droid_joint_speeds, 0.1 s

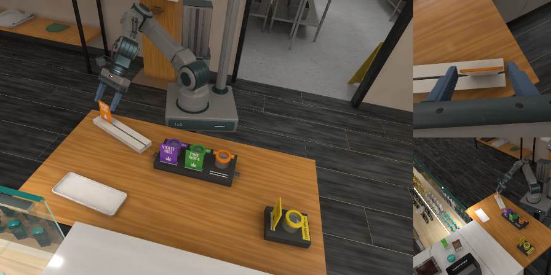R joints 136 67 113 137 -86 63 -129, 291 -349 102, 47 -38 -80, -62 -78 1, 72. Torso joints 402. Camera 1151 -70 748, -72 11 -68, 5 99 10

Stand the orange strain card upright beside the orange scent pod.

[-0.02, 0.01, -0.06, 0.02, -0.06, -0.03, 0.04, 0.34, 0.000]
